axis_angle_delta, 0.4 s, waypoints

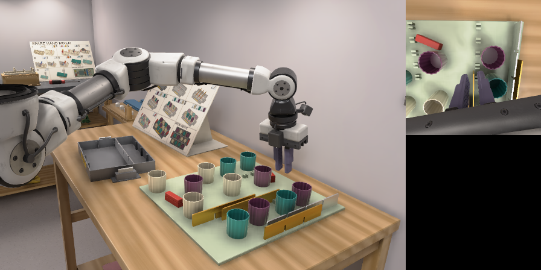R 856 -75 104, 17 1 -99, 25 -97 3, 16. Base. Camera 218 -647 467, 53 79 -32, 84 -55 3

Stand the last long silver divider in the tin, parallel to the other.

position: 4.8 -9.3 -1.4; rotation: 0.17 -0.16 -0.97 13.5; gripper: 1.6
